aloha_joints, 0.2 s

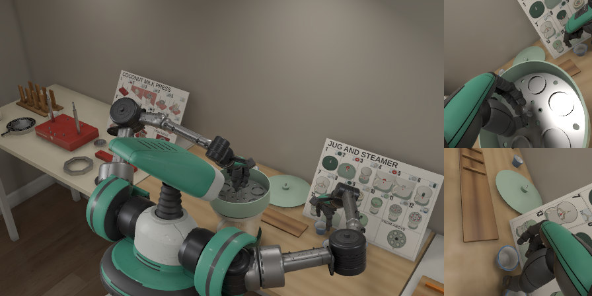R joints 110 51 -107 82 114 -47 -30, 624 -207 57, -1 -1 -100, 63 78 -1, 41, tips 15 9 125, 15 85 125, 6 44 74, -10 40 66, -21 39 60. L joints 143 30 -99 123 90 -85 97, 420 11 239, 0 0 -100, -100 -10 0, 14, tips 15 -31 124, 24 -60 126, 6 -60 126, -9 -40 63, -21 -39 57. Torso joints 177. Base. Camera -666 -752 1234, 67 51 -54, 60 -80 -2
[2.504, 0.522, -1.733, 2.139, 1.566, -1.491, 1.689, 0.14, 0.015, -0.031, 0.124, 0.024, -0.060, 0.126, 0.006, -0.060, 0.126, -0.009, -0.040, 0.063, -0.021, -0.039, 0.057, 1.917, 0.889, -1.865, 1.426, 1.988, -0.819, -0.520, 0.42, 0.015, 0.009, 0.125, 0.015, 0.085, 0.125, 0.006, 0.044, 0.074, -0.010, 0.040, 0.066, -0.021, 0.039, 0.060, 0.177, 0.000, 0.000, 0.000]

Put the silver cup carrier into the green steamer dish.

[2.510, 0.522, -1.723, 2.130, 1.577, -1.500, 1.679, 0.00, 0.016, -0.046, 0.119, 0.023, -0.052, 0.123, 0.006, -0.053, 0.123, -0.010, -0.040, 0.061, -0.021, -0.039, 0.054, 1.918, 0.890, -1.865, 1.428, 1.987, -0.819, -0.519, 0.43, 0.015, 0.008, 0.125, 0.015, 0.085, 0.125, 0.006, 0.044, 0.074, -0.010, 0.040, 0.066, -0.021, 0.039, 0.060, 0.177, 0.000, 0.000, 0.000]
